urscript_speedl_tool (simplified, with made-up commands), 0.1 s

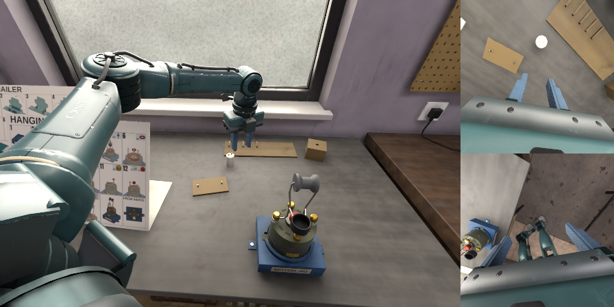R 396 242 37, 0 100 1, 57 0 -82, 110. L 36 381 539, -3 100 7, 90 0 43, 39. Base. Camera 526, 0 61 79, 100 0 0

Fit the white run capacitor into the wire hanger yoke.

right: speedl(in_tool([0.000, 0.000, 0.000, 0.00, 0.00, 0.00]), a=5)
right: rq_move(0)
left: speedl(in_tool([0.176, -0.022, 0.141, 0.00, -0.22, 0.25]), a=5)
left: rq_move(164)
set_base([0.000, 0.000, 0.00])
